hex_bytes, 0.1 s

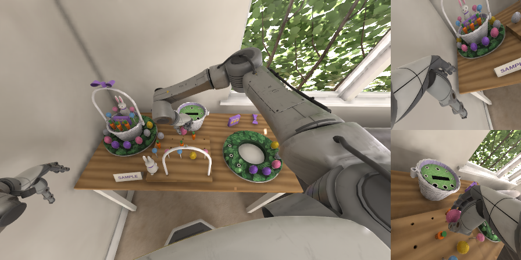R -66 561 488, -1 100 1, 73 0 68, 32, tips 14 26 134, 26 74 135, 7 74 134, -11 45 65. L -540 537 184, 0 100 0, 30 0 -96, 104, tips 9 10 133, 25 -112 135, 6 -113 135, -11 -113 131. Base. Head -17 49. Camera 722, 0 75 66, 100 0 0

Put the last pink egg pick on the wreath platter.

6C48857FB7FC80184AD56800800800800800800800800800800800800800800800800800800000800800800800800800800800800800800800800800800800800
